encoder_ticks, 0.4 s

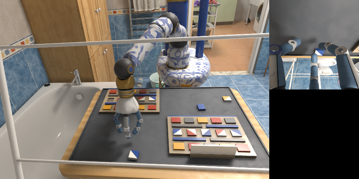R joints 12 56 -23 58 32 56 -100, 691 -231 64, 28 2 -96, 44 88 14, 42, tips 0 -45 147, 18 10 146, -18 11 146. Torso joints 471. Base. Camera 1231 -101 593, -84 -14 -52, -12 99 -8
2182,2690,1785,2710,2412,2687,906,42,0,-45,147,18,10,146,-18,11,146,471,0,0,2048

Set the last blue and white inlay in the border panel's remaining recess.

2177,2831,1767,2453,2416,2718,1101,42,0,-45,147,18,10,146,-18,11,146,471,0,0,2048
